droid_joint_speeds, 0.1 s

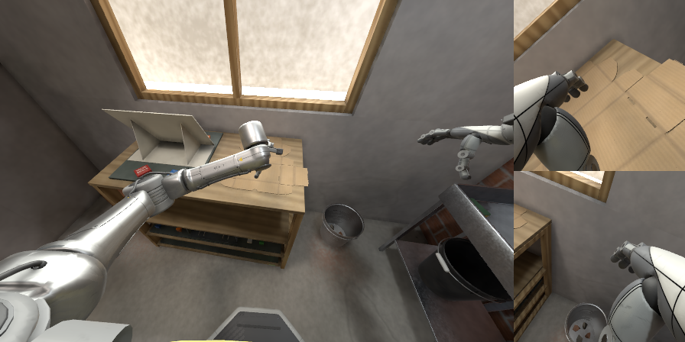R joints 17 69 12 107 77 -88 30, 570 -529 1040, -8 30 -95, 99 -9 -11, 104, tips 6 -39 115, 25 142 112, 7 143 112, -12 143 108. L joints 55 25 -55 102 30 -87 59, 675 1 898, -1 1 -100, -98 22 1, 104, tips 6 39 115, 25 -143 112, 7 -143 112, -11 -143 108. Torso joints 694. Base. Head 3 45. Camera 136 1 1395, 71 4 -71, 6 -100 0

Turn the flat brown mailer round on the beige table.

[0.80, -0.61, -1.06, -0.51, -0.46, 0.06, -0.07, 0.00, 0.000, 0.000, 0.000, 0.000, 0.000, 0.000, 0.000, 0.000, 0.000, 0.000, 0.000, 0.000, 0.01, 0.00, 0.01, 0.02, 0.01, -0.02, 0.00, 0.00, 0.000, 0.000, 0.000, 0.000, 0.000, 0.000, 0.000, 0.000, 0.000, 0.000, 0.000, 0.000, -0.009, 0.000, 0.000, 0.00, 0.00, 0.00]
